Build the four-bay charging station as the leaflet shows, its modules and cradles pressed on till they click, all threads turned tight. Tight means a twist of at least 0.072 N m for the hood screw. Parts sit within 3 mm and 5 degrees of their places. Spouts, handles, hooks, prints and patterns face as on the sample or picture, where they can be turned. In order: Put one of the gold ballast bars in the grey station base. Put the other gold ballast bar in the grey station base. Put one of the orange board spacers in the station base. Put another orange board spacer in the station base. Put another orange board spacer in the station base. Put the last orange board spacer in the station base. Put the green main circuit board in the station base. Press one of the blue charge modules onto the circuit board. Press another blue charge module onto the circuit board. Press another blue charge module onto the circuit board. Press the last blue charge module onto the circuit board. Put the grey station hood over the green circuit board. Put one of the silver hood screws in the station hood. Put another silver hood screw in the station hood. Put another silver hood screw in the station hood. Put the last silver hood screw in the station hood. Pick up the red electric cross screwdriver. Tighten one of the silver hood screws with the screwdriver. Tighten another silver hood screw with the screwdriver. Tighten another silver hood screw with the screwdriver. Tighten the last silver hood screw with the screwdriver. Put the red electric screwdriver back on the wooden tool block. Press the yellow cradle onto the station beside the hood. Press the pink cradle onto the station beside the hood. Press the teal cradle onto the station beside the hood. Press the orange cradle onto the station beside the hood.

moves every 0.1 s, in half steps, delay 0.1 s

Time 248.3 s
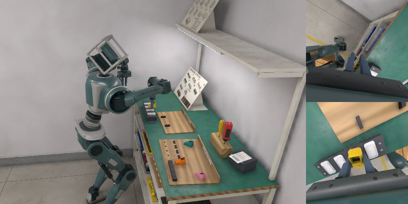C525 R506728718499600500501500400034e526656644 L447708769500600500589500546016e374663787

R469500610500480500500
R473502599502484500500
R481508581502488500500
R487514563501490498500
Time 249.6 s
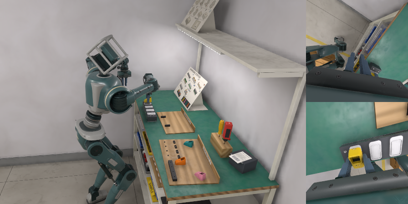C525 R498732747499600500518500402034e505666674 L446708769500600500589500546016e374663787

R500518500
R500518500
R500520500
R498524499500498500500
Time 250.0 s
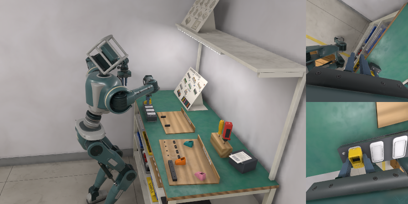C525 R498737747499600500518500402034e505668674 L446708769500600500589500546016e374663787

R497530497499498502500
R497532497
hold
hold
hold
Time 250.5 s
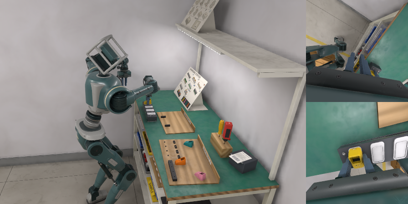C525 R498737747499600501518501402034e505669674 L446708768500600500589500546016e374663787

R497536495
R497542495
hold
hold
hold
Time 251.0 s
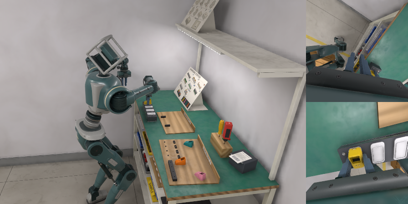C525 R498737747499600501518501402034e505669674 L446708768500600500589500546016e374663787

R497522497
R498506499498500500500
R498498499
R500494500
hold
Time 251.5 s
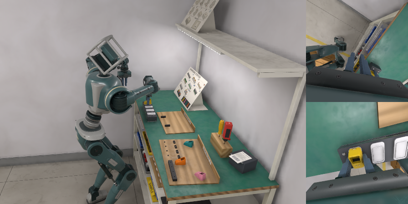C525 R498737747499600501518501402034e505669674 L447708769500600500589500546016e374663787

hold
hold
R500498498498500500511 L482500519
R498494499 L462500538
